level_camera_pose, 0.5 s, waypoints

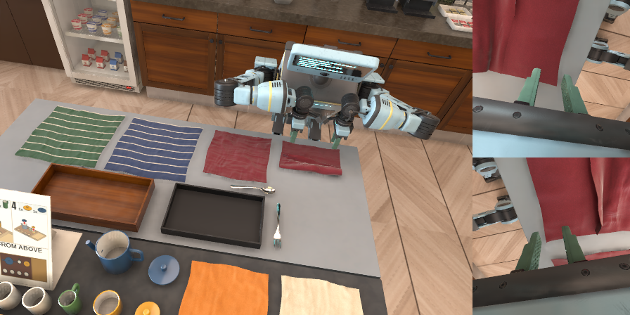R 331 956 1043, -1 100 0, -12 -1 -99, 33. L 511 954 1016, 1 100 0, 13 0 99, 33. Base. Camera 1010, 6 73 68, 100 -9 0
R583739511499600500488499401033 L628739504501600500513500599033 B500500500

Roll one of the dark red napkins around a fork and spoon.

R583743510 L628742503
